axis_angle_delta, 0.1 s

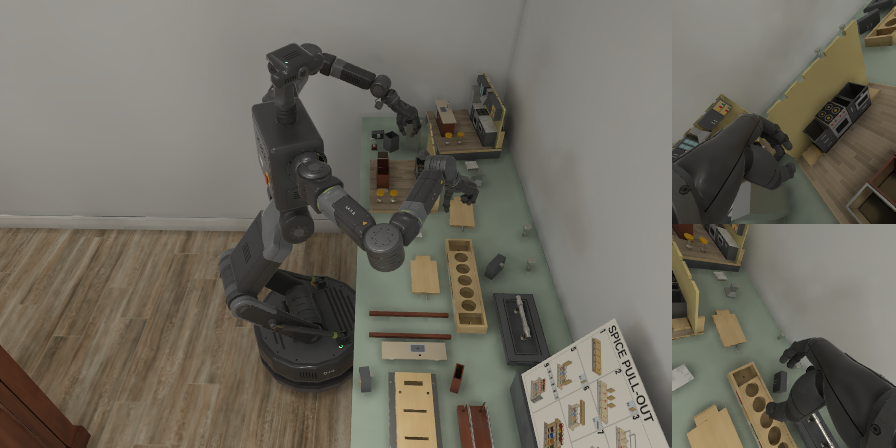R 441 -327 1071, 0 0 -100, 99 17 0, 63, tips 15 8 125, 24 85 125, 6 86 125, -10 40 66, -21 39 59. L 532 226 969, 9 -8 -99, -78 61 -12, 18, tips 15 -30 124, 23 -63 125, 6 -63 125, -10 -41 65, -21 -39 59. Base. Camera -253 -1326 2124, 20 69 -69, 95 -32 -3

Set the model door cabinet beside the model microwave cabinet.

right position: 0.0 0.0 -0.1; rotation: -0.80 0.60 -0.05 0.1; gripper: 6.3; thumb: 0.0 -0.1 0.0; index: 0.0 0.0 0.0; middle: 0.0 0.0 0.0; ring: 0.0 0.0 0.0; little: 0.0 0.0 0.0
left position: -0.5 4.7 -1.7; rotation: 0.03 0.02 -1.00 10.1; gripper: 1.8; thumb: 0.0 0.0 0.0; index: 0.0 0.0 0.0; middle: 0.0 0.0 0.0; ring: 0.0 0.0 0.0; little: 0.0 0.0 0.0
base: 0.0 0.0 0.0
